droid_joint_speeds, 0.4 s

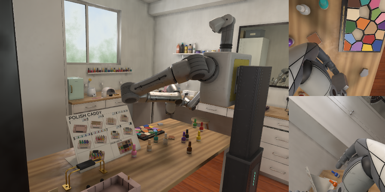R joints 54 61 -106 83 38 61 110, 565 -203 211, -41 91 -4, 91 41 4, 33, tips 13 17 134, 16 84 135, 7 47 81, -11 43 72. L joints 58 36 -93 134 20 -72 -110, 476 -60 204, 63 -71 -32, 21 -25 95, 21, tips 14 -24 134, 16 -75 135, 7 -48 68, -11 -46 60. Torso joints 849. Base. Camera -409 1081 579, 70 -69 -19, -70 -71 3

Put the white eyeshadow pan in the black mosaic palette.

[-0.02, -0.02, 0.08, 0.17, 0.06, -0.18, -0.08, 0.69, 0.000, 0.000, 0.000, 0.000, 0.000, 0.000, 0.000, 0.000, 0.000, 0.000, 0.000, 0.000, -0.09, 0.06, 0.05, -0.40, -0.31, 0.88, -0.35, 0.94, 0.000, -0.002, 0.000, 0.000, 0.000, 0.000, 0.000, 0.000, 0.000, 0.000, 0.000, 0.000, 0.000, 0.000, 0.000, 0.000]
